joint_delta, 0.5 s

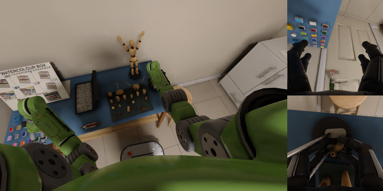R joints -4 18 37 23 147 85 -31, 599 -198 781, 11 -14 -98, -97 -22 -8, 18, tips 18 -21 147, 18 13 143, -18 10 140, -18 -22 147. L joints 38 -17 45 83 9 -122 16, 310 550 932, -20 52 -83, -94 -35 0, 124, tips 18 70 146, 18 -70 146, -18 -70 147, -18 70 147. Torso joints 772. Base. Head -10 62. Camera 84 -9 1600, 46 -9 -88, -18 -98 0

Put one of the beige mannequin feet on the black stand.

R498498532470486526336526t500500500i500527506m500533511r500501500 L501498502502501498499500i500499500 T499 B500500500
